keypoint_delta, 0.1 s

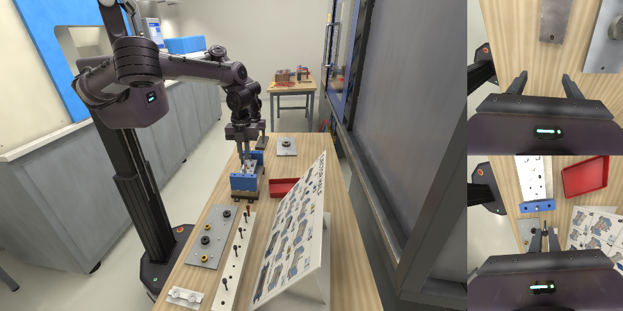R -3 396 701, -1 100 0, 97 1 -26, 12. L 68 534 1098, 0 100 0, 97 0 -24, 72. Base. Camera 624, -5 49 87, 99 10 0

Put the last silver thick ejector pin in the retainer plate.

R511503549511499499488499505 L500500500 B500500500
